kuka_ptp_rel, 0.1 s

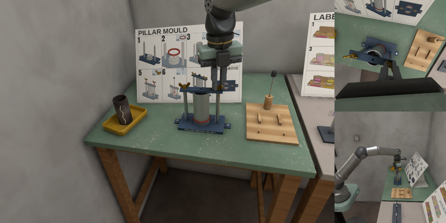R joints -1 40 42 78 -27 72 -157, 573 260 155, 0 0 -100, 36 -93 0, 12. Torso joints 437. Camera 8 213 460, 77 30 -57, 29 -95 -11

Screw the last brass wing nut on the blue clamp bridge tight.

PTP_REL {A1 -1.60, A2 -0.75, A3 -2.78, A4 0.00, A5 1.78, A6 -0.48, A7 11.34}
GRIP(0.1)
